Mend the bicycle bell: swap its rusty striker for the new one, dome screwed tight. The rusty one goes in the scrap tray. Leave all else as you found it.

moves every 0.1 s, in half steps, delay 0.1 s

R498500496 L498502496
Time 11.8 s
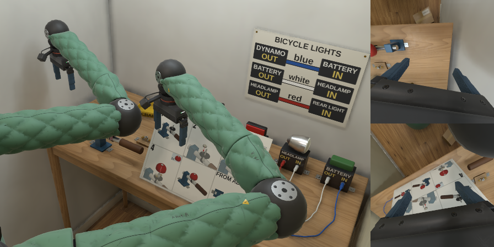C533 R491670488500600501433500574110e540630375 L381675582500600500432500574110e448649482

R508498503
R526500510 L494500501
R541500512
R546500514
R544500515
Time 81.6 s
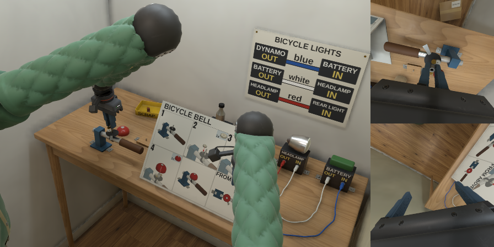C533 R540670419500600500481500598110e507629296 L433698543507599511416500554013e472566448

hold
L494504501
Le515530488
hold
hold
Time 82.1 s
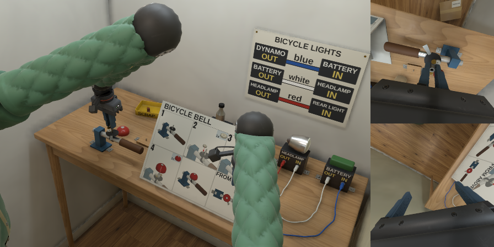C533 R540670419500600500481500598110e507629296 L433698543508599512416500554013e472566449

hold
L496500502
L496498502
hold
L493502503
L496502499
L498502496
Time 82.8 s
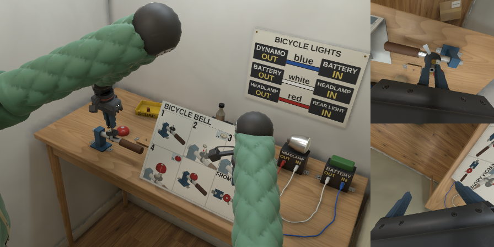C533 R540670420500600500481500598110e507629296 L433698543507599511416500554013e471566449

L495502497
L493502500
L496502502
L499504502
hold
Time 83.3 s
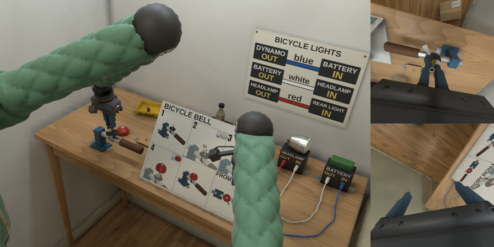C533 R540670420500600500481500598110e507629296 L433698543507599512416500554013e472566448

L494504501
hold
hold
L494496501
L494488501
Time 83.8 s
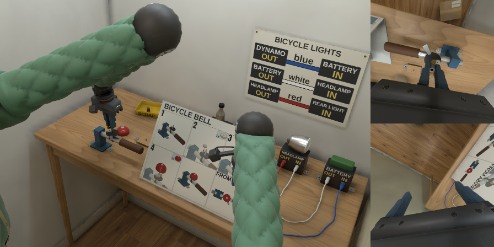C533 R540670419500600500481500598110e507629296 L433698543507599512416500554013e472566448

L494482501
L496482499e508516474
L496490499
hold
hold
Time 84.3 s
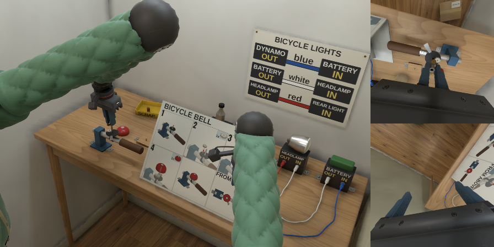C533 R540670419500600500481500598110e507629296 L433695542507599512416500554013e470563447

hold
hold
hold
L493502503
hold
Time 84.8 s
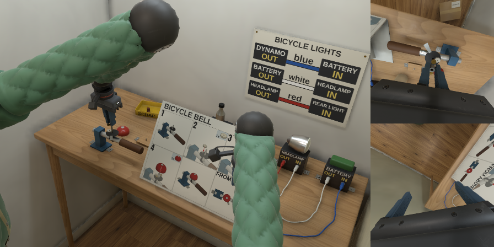C533 R540670420500600500481500598110e507629296 L433695542507599511416500554013e470563447

hold
hold
L496508502
L496512502
L496510502
hold
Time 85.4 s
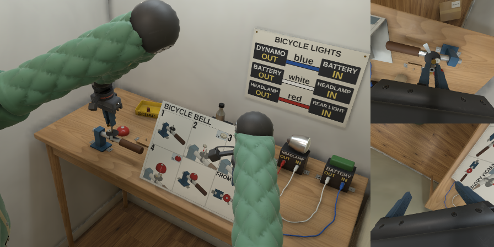C533 R540670419500600500481500598110e507629296 L433696543507599511416500554013e471564448

hold
hold
L494506501
L494510501
L494510501
L493506503
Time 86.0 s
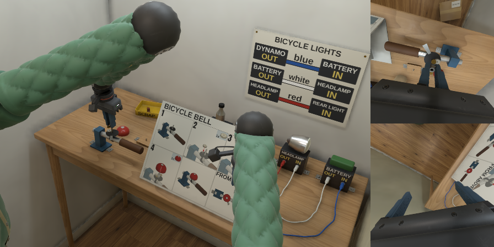C533 R540670419500600500481500598110e507629296 L433698543507599511416500554013e471565449

L497504501
L498504499
L499504502
hold
L494502501
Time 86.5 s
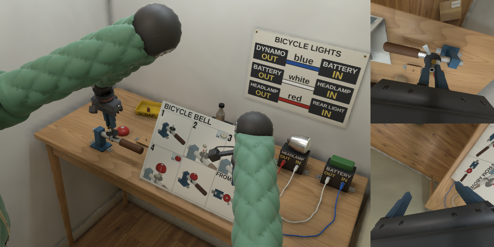C533 R540670419500600500481500598110e507629296 L433699543507599512416500554013e472566449

L493502500501500498500
hold
L496502502
hold
hold
